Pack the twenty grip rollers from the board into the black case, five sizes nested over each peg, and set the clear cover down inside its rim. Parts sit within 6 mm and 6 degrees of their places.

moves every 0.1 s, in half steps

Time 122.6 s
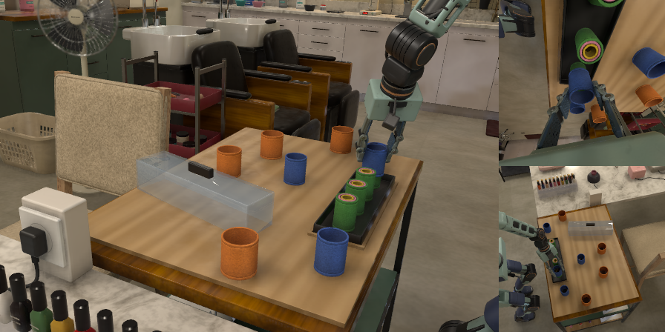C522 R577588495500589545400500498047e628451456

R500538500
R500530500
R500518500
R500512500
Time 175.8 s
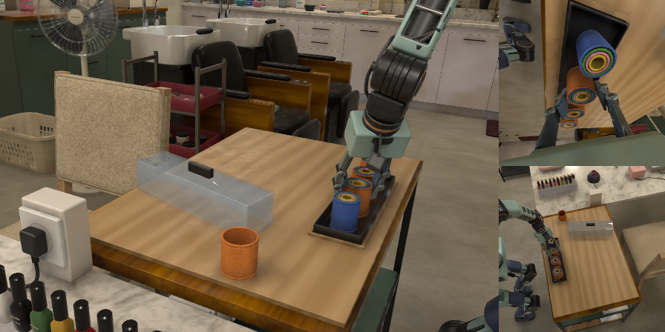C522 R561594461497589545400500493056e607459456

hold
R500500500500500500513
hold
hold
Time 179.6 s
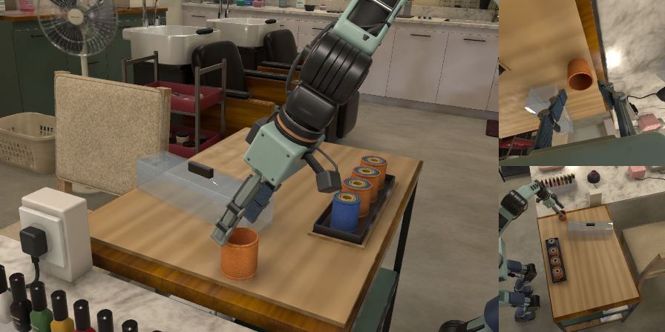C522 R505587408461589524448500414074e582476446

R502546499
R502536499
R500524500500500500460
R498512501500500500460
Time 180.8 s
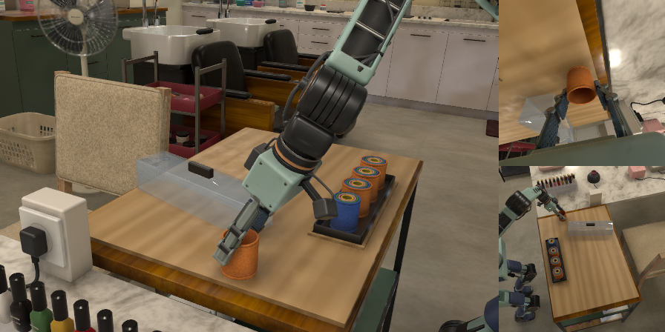C522 R505595408461589524448500414056e579480445

hold
R504476502500502500500
R508448507500506500500
R521426516500518500500e536460507
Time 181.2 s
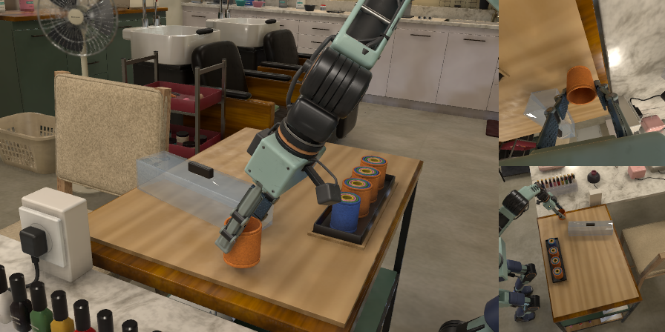C522 R507588409462589525445500416056e582477445

R536424528500530500500e542458506
R549438539500536500500
R560454544502536499500
R561472546501536497500
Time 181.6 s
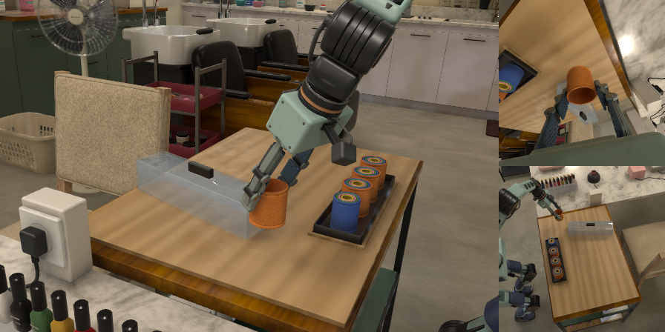C522 R517576417469589533426499433056e591467446

R562480548501538497500
R563490550502538499500e530476504
R563494550500538500500e529480507
R562498548500538500500
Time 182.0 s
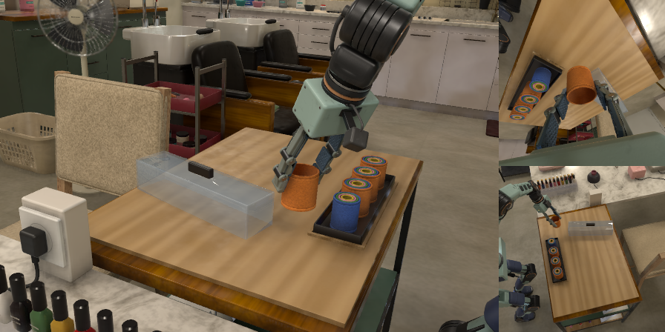C522 R531574428479589540410499456056e599461447

R564500549499538498500
R567500549501536497500
R569500553502536499500
R567502549502532499500e534482504
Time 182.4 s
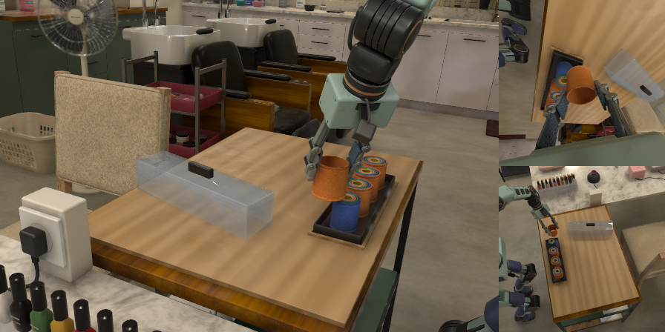C522 R545574439491589545402499481056e607456446

R559504543500526500500e529486507
R544508533500520500500e521492504
R528508521499512498500
R516512512
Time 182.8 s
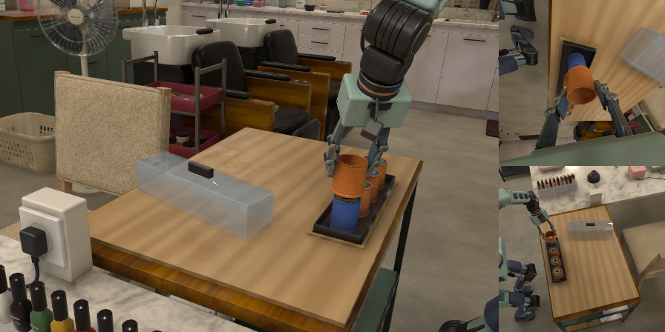C522 R553575445497589545400500493056e612454447

R505512504
hold
hold
hold
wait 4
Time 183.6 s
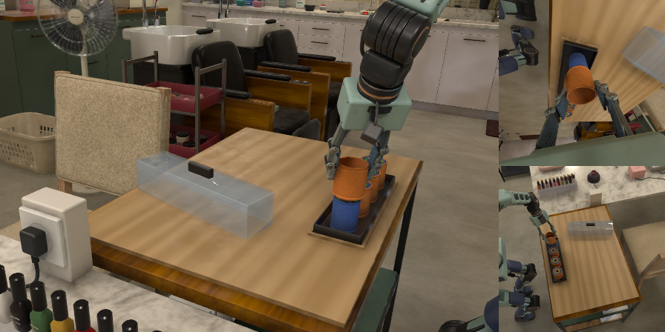C522 R554577445497589545400500493056e612454448

R497502499502500499500
R497506499
R497508499
R497508499
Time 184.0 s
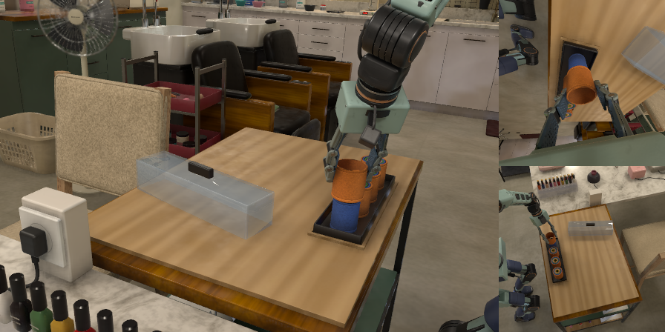C522 R553578445497589545400501493056e610455448

R500510500
R500516500
R500526500
R500536500
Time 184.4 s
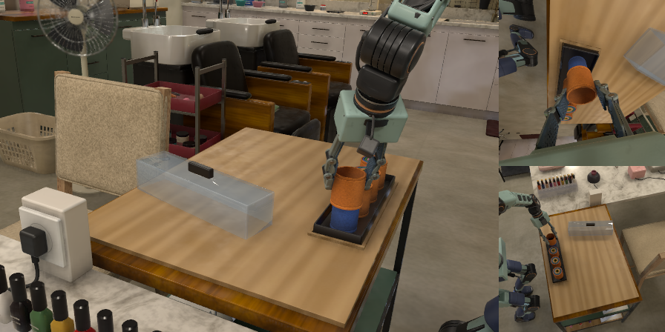C522 R553582445498589546400501493056e607457449

R500544500
R500546500
R502540499
R502530499
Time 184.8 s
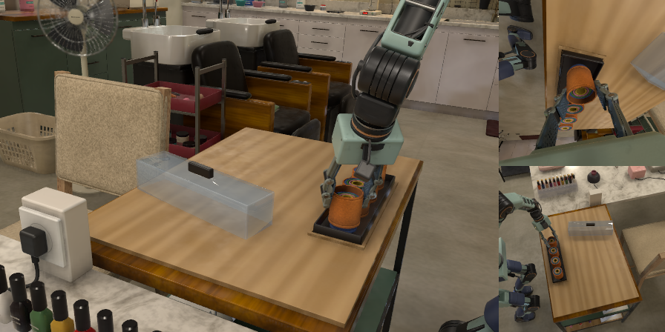C522 R553592445498589546400501493056e600462450

R500518500
R499512498
R500506500
R500502500
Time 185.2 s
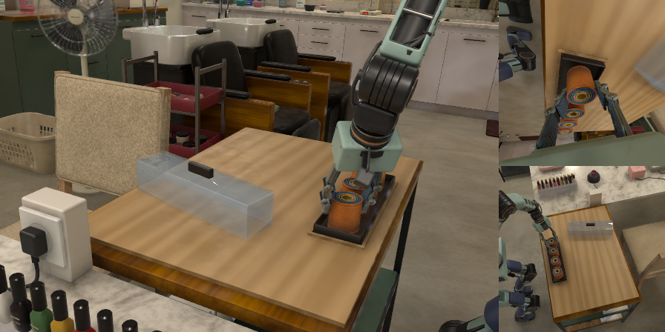C522 R553594445497589545400501493056e598463450

Re497504506
hold
hold
hold
R500500500500500500513
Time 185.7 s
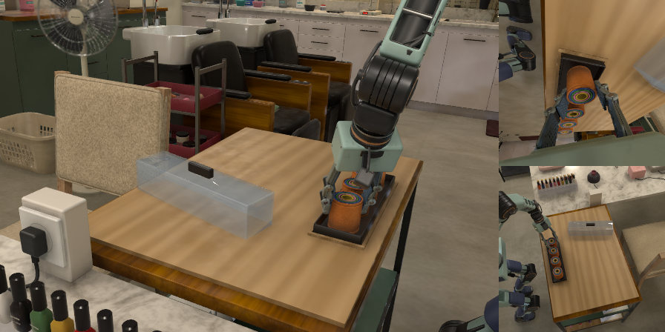C522 R553594445497589546400501493056e597464451

hold
hold
hold
R500496500
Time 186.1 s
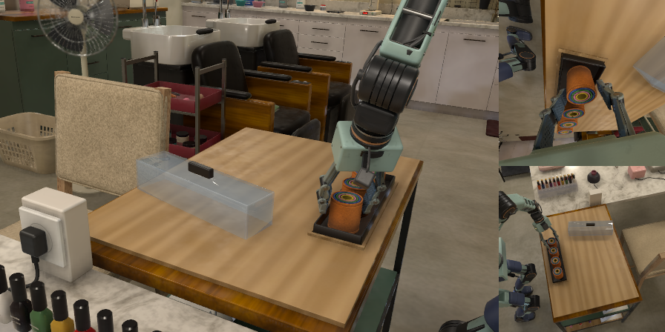C522 R553594445498589546400501493069e597464451

R500476500
R500450500
R500428500
R498420501
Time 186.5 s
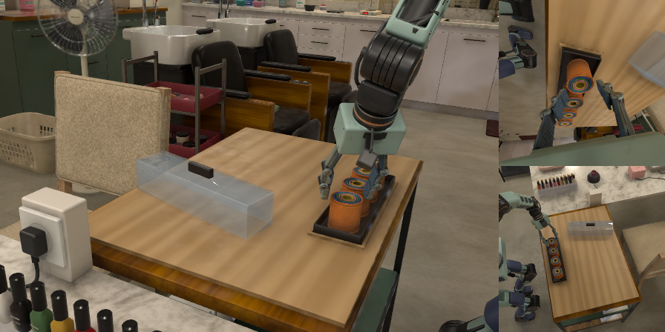C522 R553584445497589545400500493069e605458449

R489436504e543476494
R474460508500496500500e517494506
R454482512497490499500
R438494517492482498490
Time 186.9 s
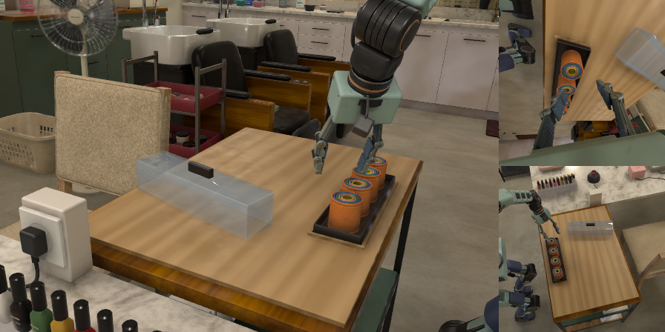C522 R548574446495590544401500489069e611455449

R421500522489474497500
R412502523487470498481
R412502523487468498500e473534550
R413502522487466498484e472538552
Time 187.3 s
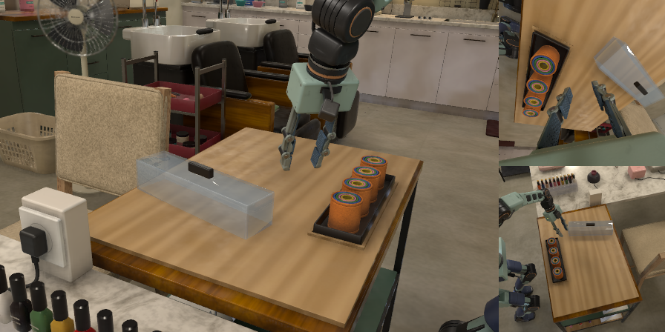C522 R530574451490593534405501469047e605461458

R418500521488466495500e472540548
R417500520488466495494e468546546
R417500520488466495500e465552543
R418500521488466495500e461558536
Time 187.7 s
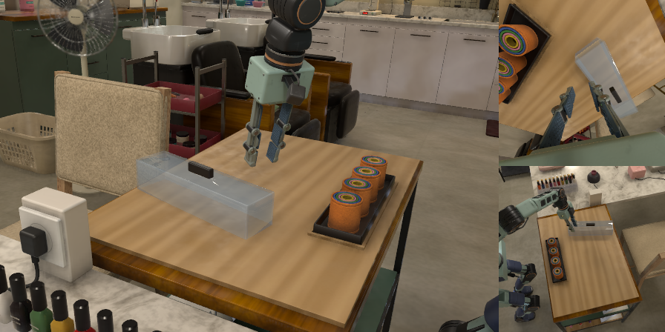C522 R512574455487597522416501446036e598472468

R413500522490466494500e452566529
R412502523490468494500
R415502521492472493500
R429502517495476496500
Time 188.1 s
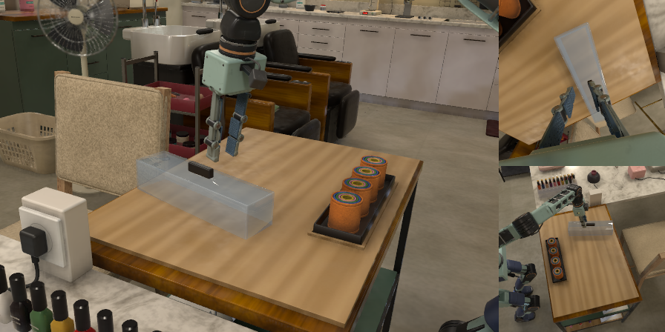C522 R494574460489599511430500428036e586487472

R449504511497484499500
R468506509500492500500
R482506505500496500500
R492506502
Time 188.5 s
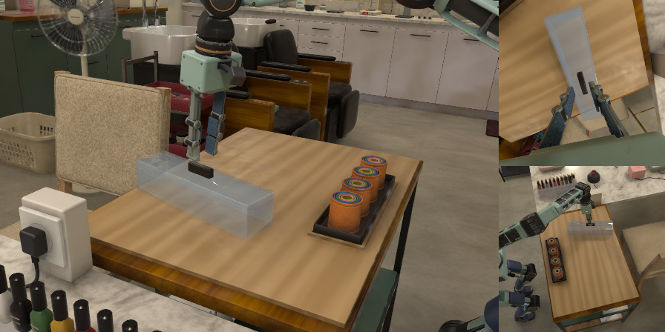C522 R486576462490599509437500423036e579494470

R497504502
hold
hold
hold
hold
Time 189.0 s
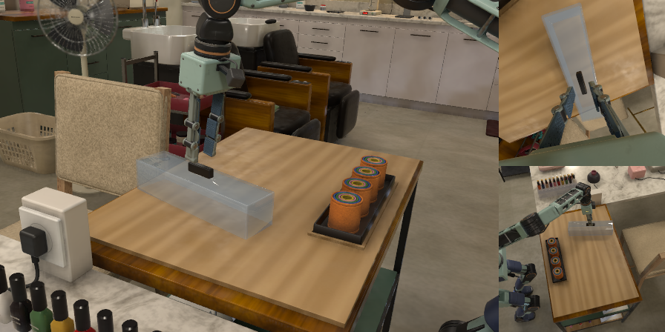C522 R485576462489599509437500423036e579495470

R500516500
R497530499500502500500
R497534499
R499528498
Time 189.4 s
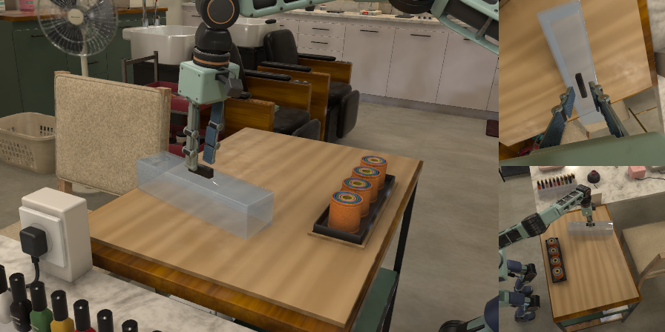C522 R485581462490599509436500423036e578496470

R500520500e498514508
R500514500
hold
hold
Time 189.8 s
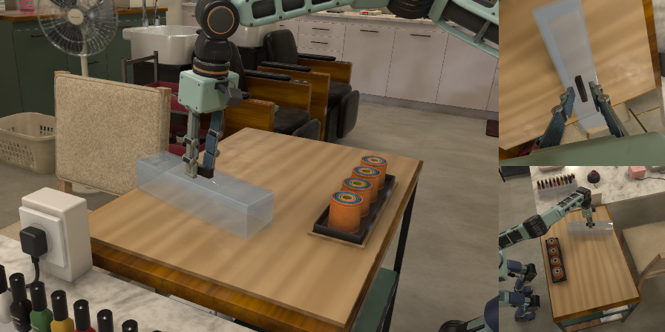C522 R485584462490599509436500423036e578498471

R500500500500500500464
hold
hold
hold
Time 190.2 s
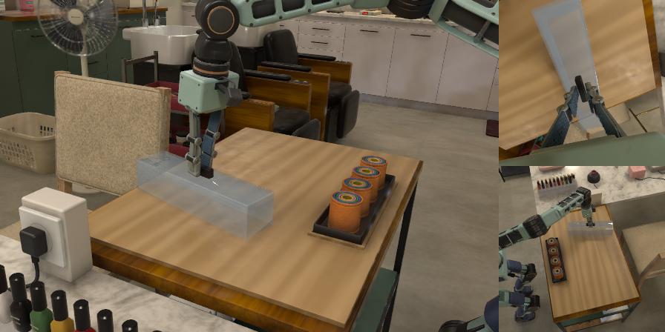C522 R485584462490599509436500423014e578498471

hold
hold
hold
hold
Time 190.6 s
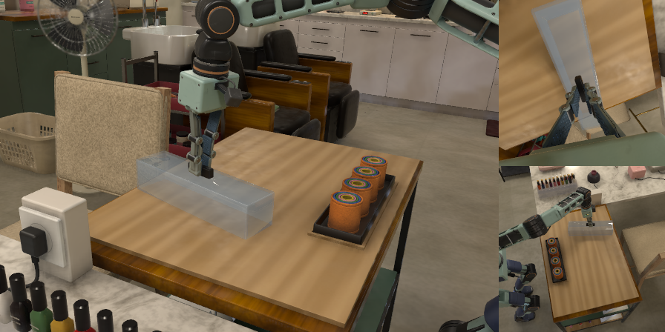C522 R485584462490599509436500423013e578498471

R504472500500502500500
R514444501500506500500
R533422502501520502500
R553422504500532500500
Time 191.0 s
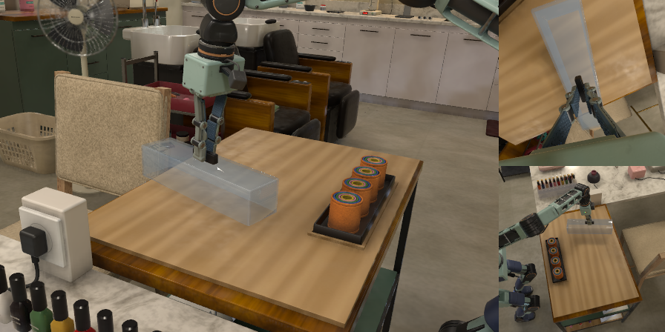C522 R488575462490599510431500428013e582492471

R568432507500538500500e553434509
R576452505499538498500
R582468506499538498500
R581478505499538498500
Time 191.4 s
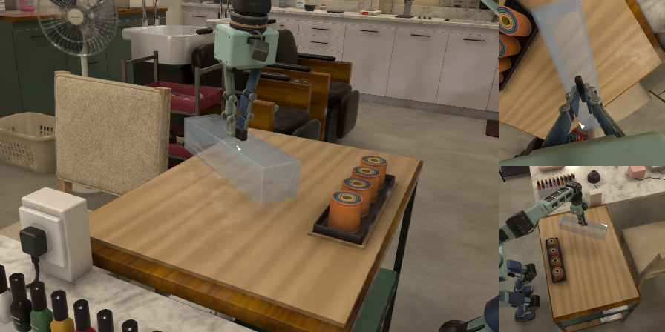C522 R504563464492599512414499450013e595477472

R579484506499538498500
R577490507499538498500e554458497
R577494507499538498500e553460495
R577496507499538498500e551460489
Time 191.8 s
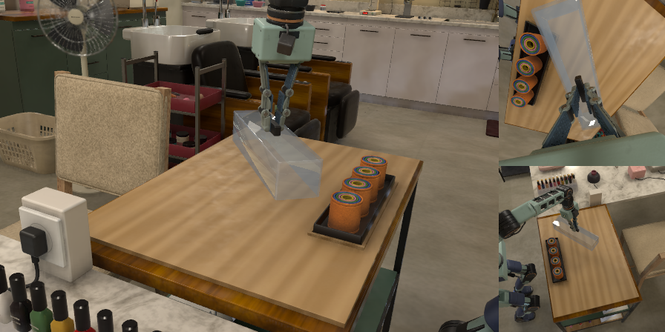C522 R521561465496599513403499476013e607467471

R576496505499538498500e550462483
R579498506501538497500e553462479
R580498507502538499500e554462474
R582498506500536500500
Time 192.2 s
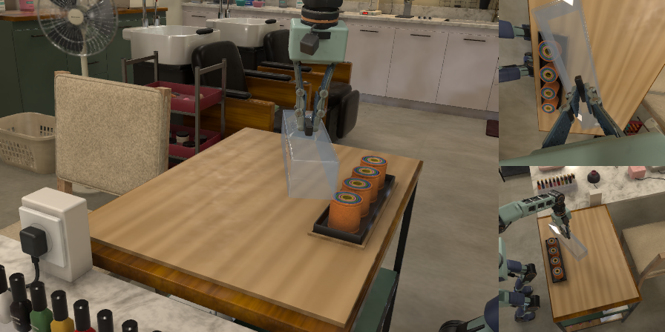C522 R537561466500599514400499505013e619458466

R584498506499536498500
R586500506499538498500
R586506506501536497500
R584512506501532497500
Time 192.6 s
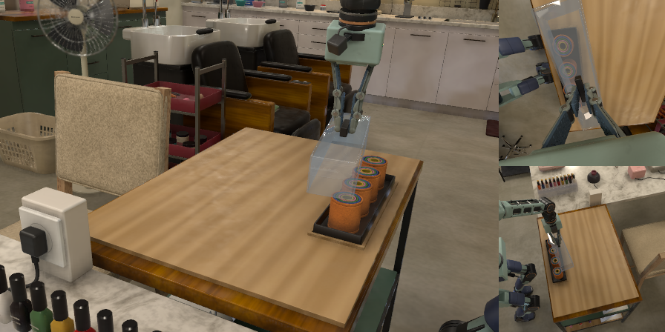C522 R556561468504599513405499532013e631450456

R562524504499524498500e526488474
R540534502500516500500e511498499
R517540502e492506518
R504542500e483512526
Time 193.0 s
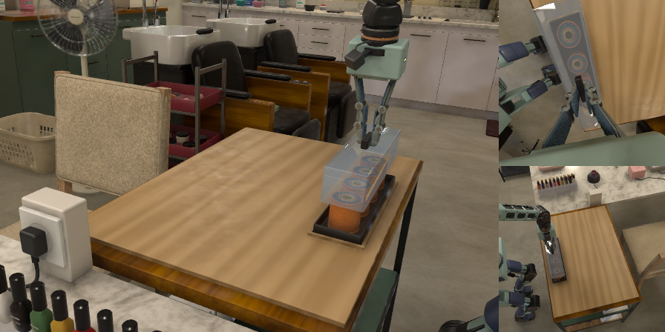C522 R565568468506599513410500544013e634449454

R500538500
R500532500500500500500
R500522500
R500514500
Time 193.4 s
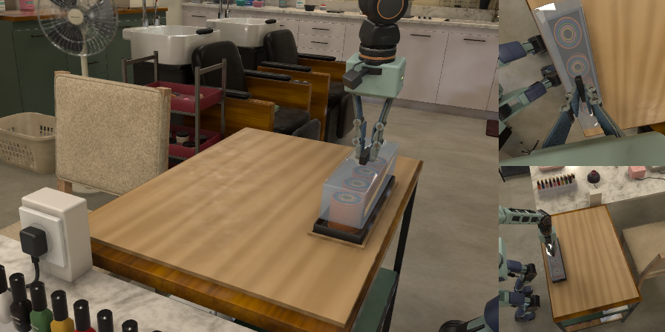C522 R566576468506599513410500544013e630451458

hold
R500500500
hold
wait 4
R498504501
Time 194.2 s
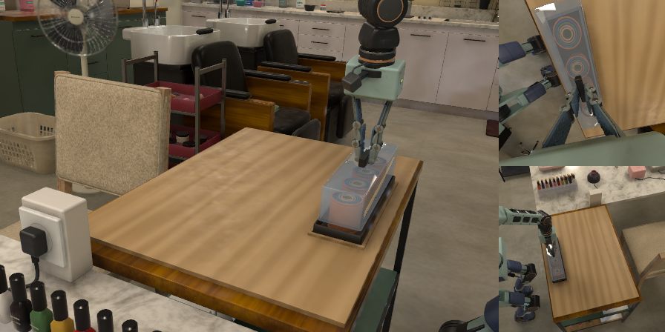C522 R565576468506599513410500544013e630451459

R498508501
R498510501
R500508500
R500510500
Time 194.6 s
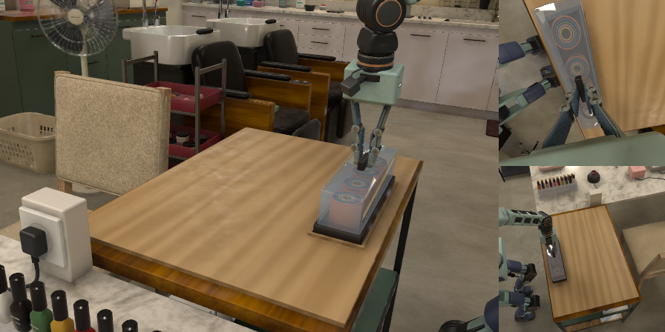C522 R565578469506599513410500544013e629452460

R500512500
R500512500
R500512500
R500510500
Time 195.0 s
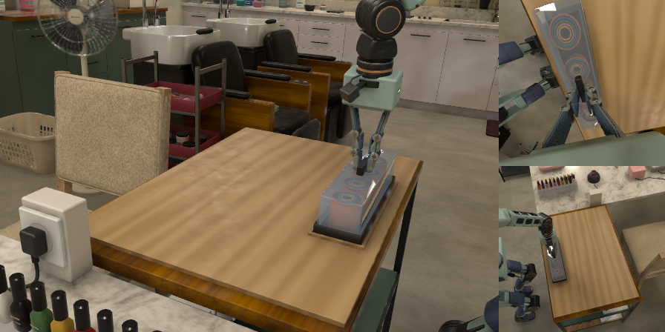C522 R565581469506599513410500544013e627453462

R500506500
R499502498
R500502500
hold
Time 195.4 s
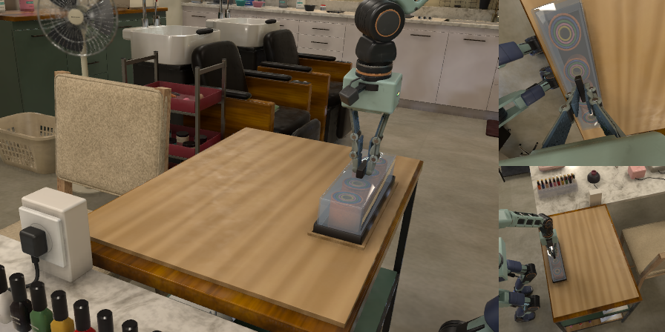C522 R565582469506599512410500544013e627454462

hold
R500500500500502500525
hold
hold
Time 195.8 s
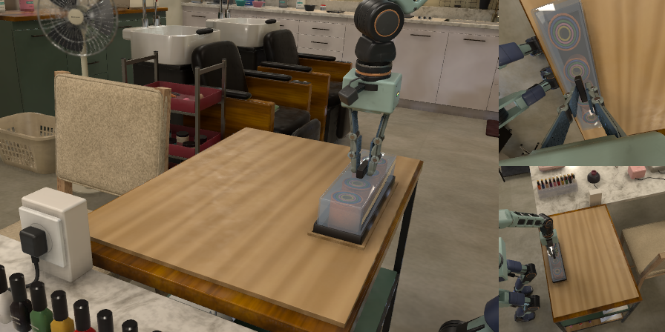C522 R565582469506599512410501545024e626454463

hold
hold
hold
R500496500
R500476500
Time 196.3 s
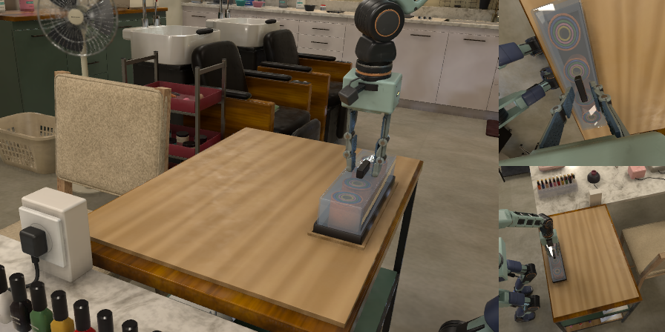C522 R565582469506599512411500545038e627454462

R500450500500500500524
R501428497e536476459
R496414493502500499540e539476451
R492412482502500499537e530478444
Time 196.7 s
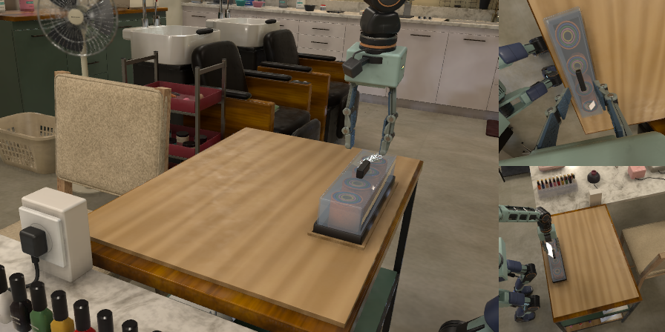C522 R565568468506599513410500544061e634449453

R486420471
R481444462
R480472461
R485490474
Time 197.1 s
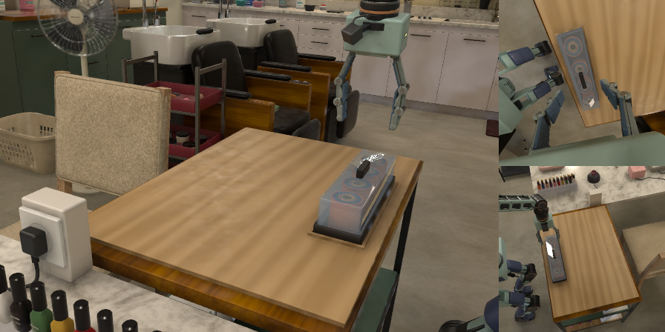C522 R561555461506599513410500545085e636446445

hold
hold
hold
hold
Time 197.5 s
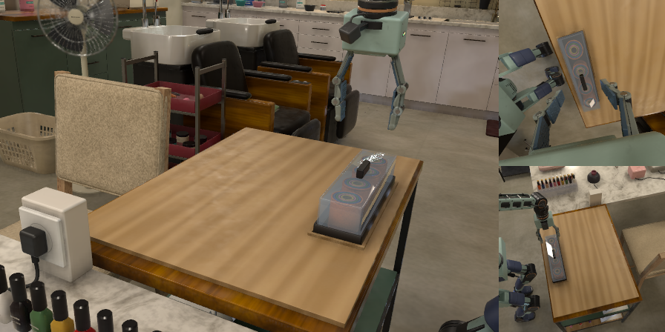C522 R561555460506599513410500544085e635447445

hold
hold
hold
hold
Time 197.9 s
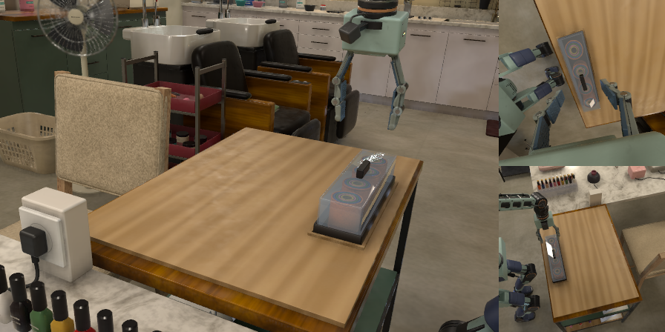C522 R561555460506599513410500545085e635447445

hold
hold
hold
hold
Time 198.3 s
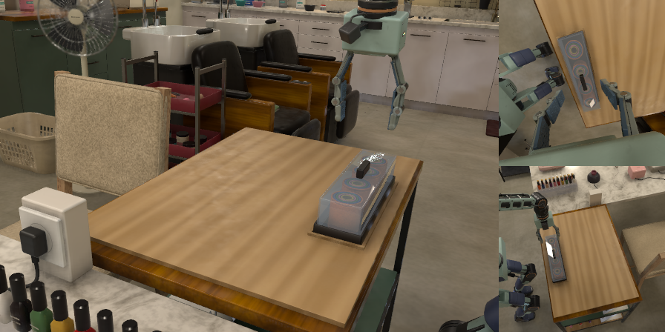C522 R561555460506599513410500545085e635447445

done
